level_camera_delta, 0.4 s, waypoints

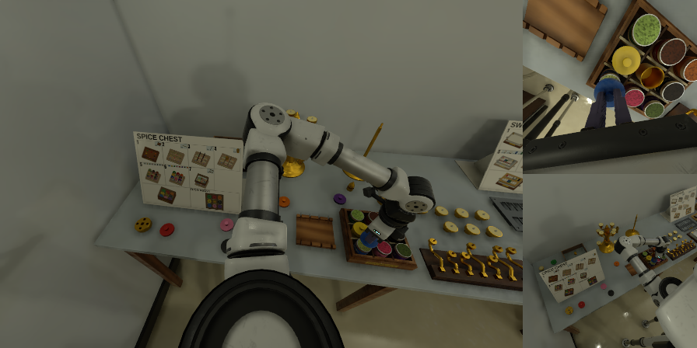R 342 577 255, 0 100 -1, 79 1 61, 14. Base. Head 0 48. Camera 697, 0 74 67, 100 0 0

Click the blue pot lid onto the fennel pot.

R500534498500500500486 E501501
